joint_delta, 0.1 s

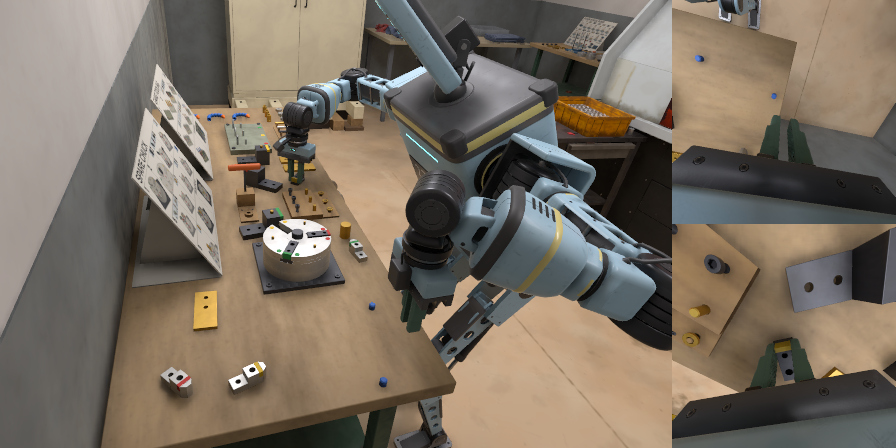R joints 94 84 -75 126 81 -83 -7, 376 -395 22, 0 -1 -100, 77 -64 1, 20. L joints 135 85 -88 120 -80 105 37, 379 427 182, -1 0 -100, 1 100 0, 12. Torso joints 380. Base. Camera 672 862 661, -29 -80 -53, -95 29 8

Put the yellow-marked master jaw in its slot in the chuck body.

R509503510504512486500495 L500501500500500500500500
